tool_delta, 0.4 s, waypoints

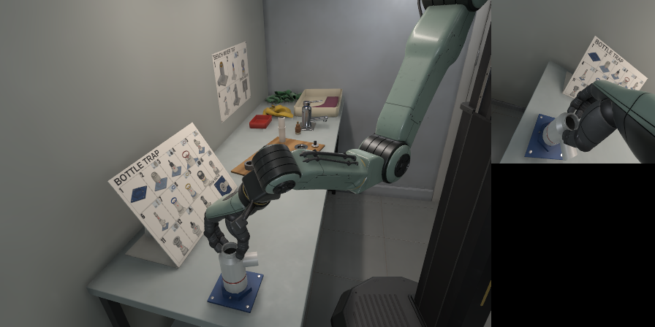R -82 480 504, 0 100 -1, -79 0 61, 35, tips 19 29 148, 30 83 150, 8 84 149, -13 52 68. Base. Camera 617, -5 47 88, 100 10 0

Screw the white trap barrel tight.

R500500500500499536484t502513498i499495499m500495499r500500500
